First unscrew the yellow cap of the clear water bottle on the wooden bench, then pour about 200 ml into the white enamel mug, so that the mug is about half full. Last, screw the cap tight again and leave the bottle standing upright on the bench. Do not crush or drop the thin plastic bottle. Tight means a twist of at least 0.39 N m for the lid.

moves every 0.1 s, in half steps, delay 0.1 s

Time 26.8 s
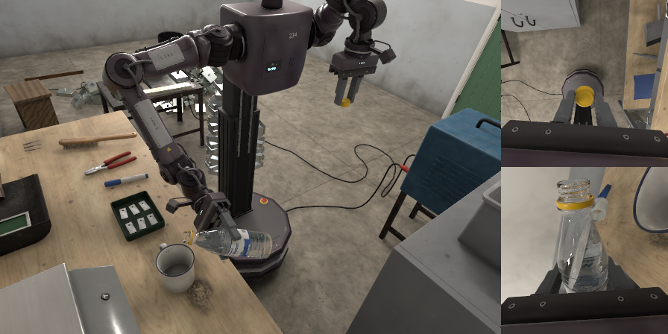C539 R498653362550513415464593493062e421589453 L568597442500600500409500459030e586526518

R502494504500500494500
R502494504501500490500
R503494506502500483500
R504492504502500480500
R503490503502500483500
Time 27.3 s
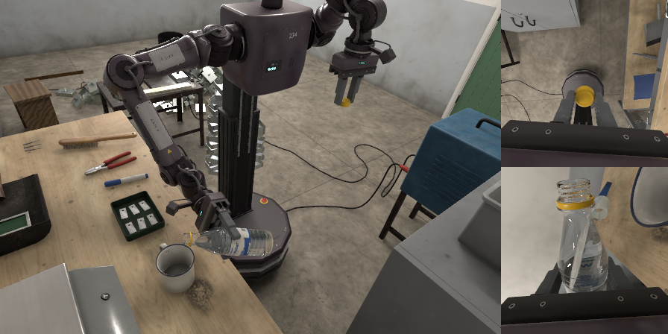C539 R498652362551509415473596494062e421590452 L568597442500600500409500459030e586526518

R502490504502500486500
R502492504504500487500
R502490504502500489500
R500488503501500487500
R500488503501500487500
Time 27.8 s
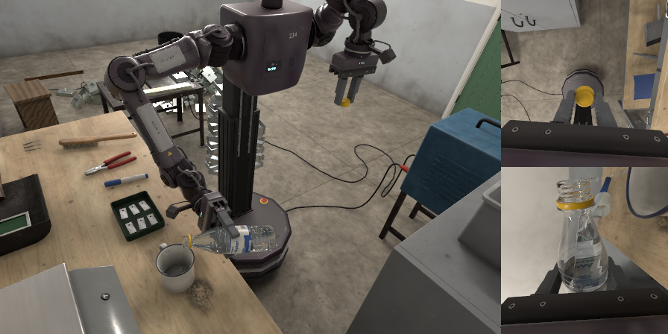C539 R498651362552505415485599497062e422591451 L568597442500600500409500459030e586526518

R500490503503500491500
R500492503501500496500
R500492503498500496500
hold
R502496504500500497500
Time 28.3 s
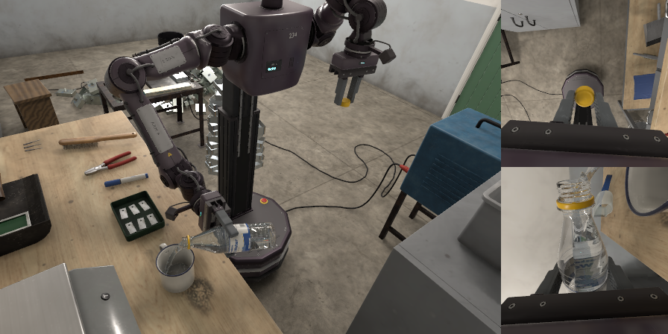C539 R498649362553503415491600498062e422591451 L568597442500600500409500459030e586526518

hold
R502494504
R500494503500500497500
R499494504
R500494506500500497500
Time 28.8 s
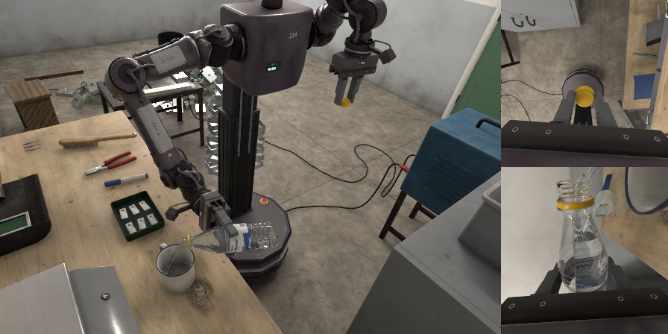C539 R498649362553502415493600498062e423591451 L568597442500600500409500459030e586526518

hold
R500494503500500497500
hold
R500494503500500497500
hold
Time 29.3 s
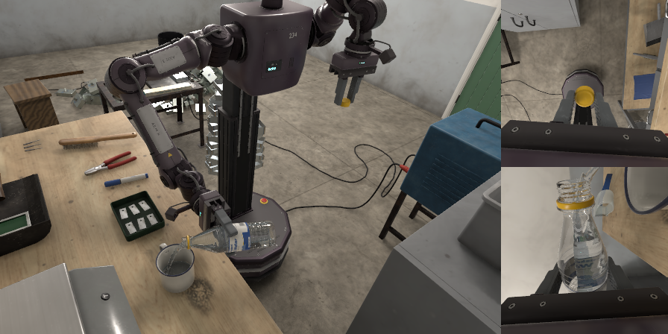C539 R498649362553502415495600498062e423591451 L568597442500600500409500459030e586526518

R502494504501500499500
R502494504501500499500
R500494503500500497500
R500496503500500497500
R500496503500500497500
